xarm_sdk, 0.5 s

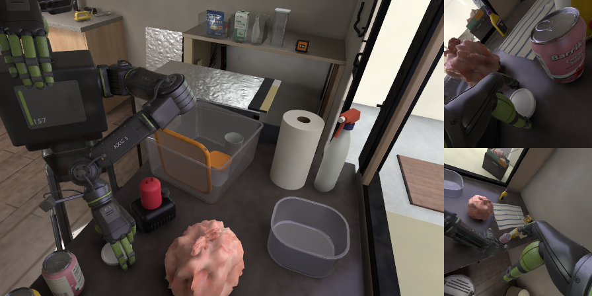R 359 35 444, 0 0 -100, 100 0 0, 96, tips 15 -12 123, 21 106 124, 4 106 125, -13 107 122, -28 104 102. L 514 84 15, 3 1 -100, -93 -36 -3, 87, tips 15 3 125, 23 -99 126, 6 -98 125, -10 -41 65, -21 -39 59. Camera 999 99 676, -71 39 -59, 44 90 7
right.set_servo_cartesian([359.1, 35.0, 443.9, -180.0, 0.0, 90.0])
right.set_gripper_position(850)
right.move_thumb(14.9, -12.0, 123.1)
right.move_index(21.1, 105.6, 124.2)
right.move_middle(3.9, 106.3, 125.3)
right.move_ring(-12.6, 106.7, 121.6)
right.move_little(-28.2, 104.3, 102.2)
left.set_servo_cartesian([513.6, 84.0, 14.7, -178.3, 0.2, -69.0])
left.set_gripper_position(771)
left.move_thumb(14.8, 3.4, 125.2)
left.move_index(23.4, -99.4, 126.3)
left.move_middle(6.2, -97.9, 125.2)
left.move_ring(-9.5, -40.6, 65.1)
left.move_little(-21.1, -39.0, 58.7)

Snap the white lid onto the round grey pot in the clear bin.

right.set_servo_cartesian([360.0, 35.0, 443.7, -180.0, 0.0, 90.0])
left.set_servo_cartesian([513.8, 84.3, 14.7, -177.8, 0.3, -69.0])
left.set_gripper_position(550)
left.move_thumb(15.4, -7.3, 126.8)
left.move_index(23.4, -96.1, 127.3)
left.move_middle(6.2, -93.9, 125.2)
left.move_ring(-10.4, -40.4, 59.2)
left.move_little(-20.7, -38.9, 54.8)
